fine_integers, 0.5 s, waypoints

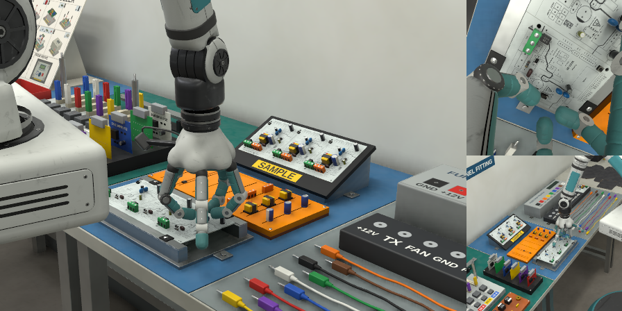R 426 180 35, 2 0 -100, 98 -21 2, 24, tips 0 -20 133, 109 -35 133, 12 16 133, -11 16 132, -113 -37 129. Base. Camera -56 -691 488, 50 80 -33, 85 -52 1
42605,17951,3506,24288,19685,212,2365,0,-1999,13281,10860,-3523,13311,1164,1599,13269,-1124,1618,13199,-11255,-3685,12909,0,0,0

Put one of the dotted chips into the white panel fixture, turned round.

42597,17937,2871,24309,19654,205,1312,0,-1334,13288,11279,-3702,12896,797,1105,13286,-924,1218,13299,-11256,-3740,12920,4,-3,0
